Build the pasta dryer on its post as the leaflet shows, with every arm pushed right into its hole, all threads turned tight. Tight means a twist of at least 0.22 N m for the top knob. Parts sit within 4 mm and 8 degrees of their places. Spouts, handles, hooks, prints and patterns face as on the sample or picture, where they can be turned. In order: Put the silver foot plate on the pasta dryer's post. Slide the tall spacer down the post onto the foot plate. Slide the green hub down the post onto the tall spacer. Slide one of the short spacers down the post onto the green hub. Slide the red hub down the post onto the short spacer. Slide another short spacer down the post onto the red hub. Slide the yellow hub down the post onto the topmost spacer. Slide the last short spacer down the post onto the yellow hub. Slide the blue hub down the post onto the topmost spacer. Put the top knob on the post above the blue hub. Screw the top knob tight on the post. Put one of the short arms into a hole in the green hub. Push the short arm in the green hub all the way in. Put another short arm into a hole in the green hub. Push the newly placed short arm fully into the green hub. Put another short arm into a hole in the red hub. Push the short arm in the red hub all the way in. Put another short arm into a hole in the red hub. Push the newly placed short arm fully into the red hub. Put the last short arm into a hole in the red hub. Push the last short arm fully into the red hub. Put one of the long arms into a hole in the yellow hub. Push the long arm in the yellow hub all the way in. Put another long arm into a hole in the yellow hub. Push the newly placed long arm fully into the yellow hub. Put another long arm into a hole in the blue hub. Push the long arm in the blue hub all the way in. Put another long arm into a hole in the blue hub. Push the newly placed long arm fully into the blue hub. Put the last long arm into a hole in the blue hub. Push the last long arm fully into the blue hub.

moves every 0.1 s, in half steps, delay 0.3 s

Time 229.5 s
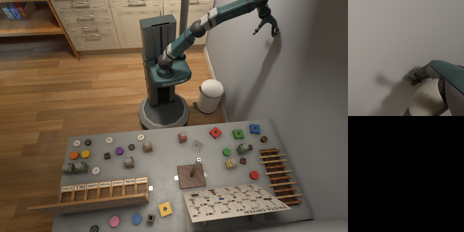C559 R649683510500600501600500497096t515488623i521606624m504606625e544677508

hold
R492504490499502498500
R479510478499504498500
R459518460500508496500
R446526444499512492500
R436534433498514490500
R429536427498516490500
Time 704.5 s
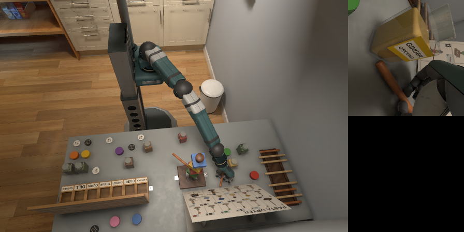C559 R578779306478591464590505458003t518531606i519555607m506544574e518689399

Rm500500497
Rt500503498m500500497
hold
Rm500500497
R496504500
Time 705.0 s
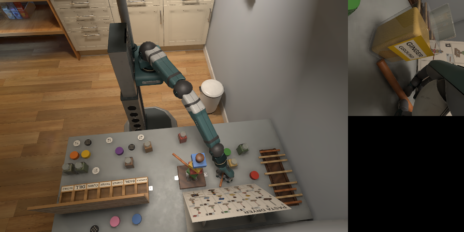C559 R578779306478591464590505458001t518534606i519556607m506544569e518689399

R496498500
R496490500m500500497
R497482497
R497478497t500501499i501495498m500501498
R497480499t500499499i500497498m500501500
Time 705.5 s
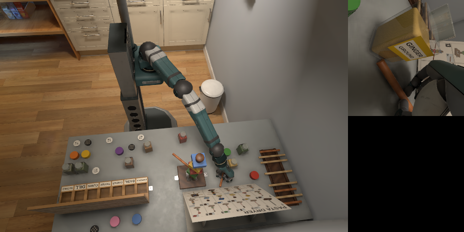C559 R578779307478591464590505458001t518534606i519556608m506544566e518688399

R500480500m500500502
R500478500
R500480500t500502500i501497499m500500503
R500480500
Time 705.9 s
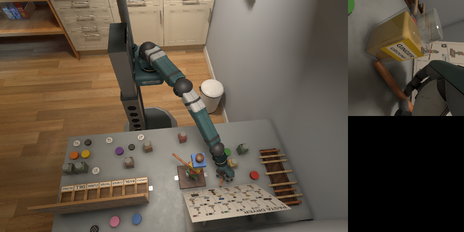C559 R578775306478591464590505458002t518533606i519556608m506545563e517685399

R500486500
hold
hold
hold
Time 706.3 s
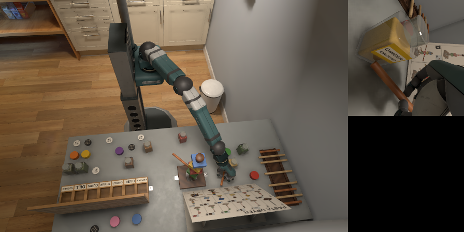C559 R578771306478591464590505458002t518533606i519556608m507544566e517681400

R486498514
R475496529
R466496539499502498500
R465498543500504496500
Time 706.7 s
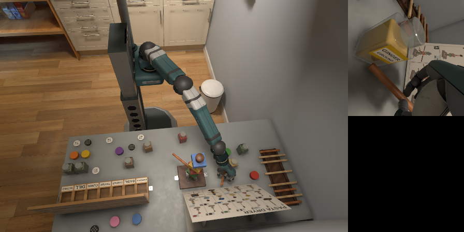C559 R578771306478591464590505458002t518533607i519556608m506545567e517681400

R464500552502508493500
R463502559503510490500
R462504564501512487500
R462504564501514487500
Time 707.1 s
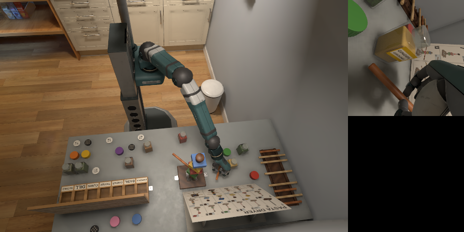C559 R571770314479591464590503456002t518533607i519556608m506545567e516668401

R461504566503514486500
R461504566503514486500
R462504564503514486500
R465506560501512487500
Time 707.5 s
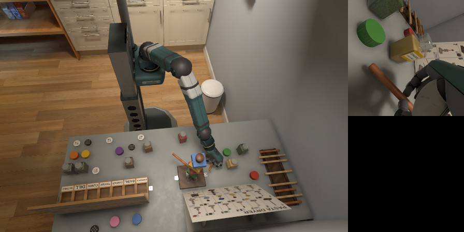C559 R563771328485593466585495448002t518533607i519556608m506545567e513656405

R470510550502510489500
R479516536501508491500
R488524518
R496528506
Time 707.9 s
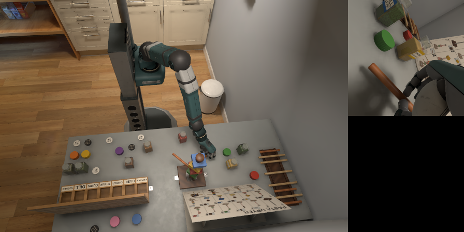C559 R556772341491594468579487441002t518533607i519556608m506545567e511648408

R499520503
hold
R500500500
hold
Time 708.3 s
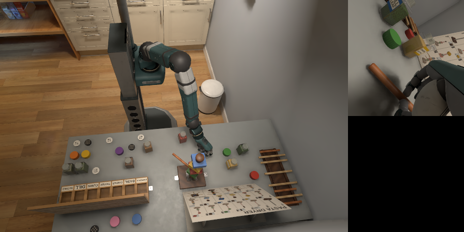C559 R554776344493595469577485438002t518533607i519556608m506545567e512650407

R500502500
R500504500501498504500
R502508499502498506500
R502510499502496506500
R503510501502496506500
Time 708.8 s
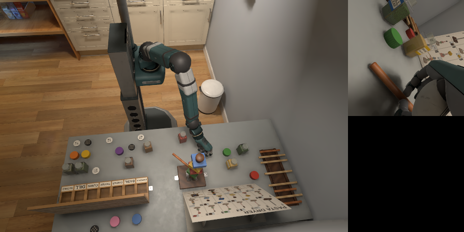C559 R554777344493595469577485439002t518533607i519556608m506545567e512650407

hold
R500502500
hold
hold
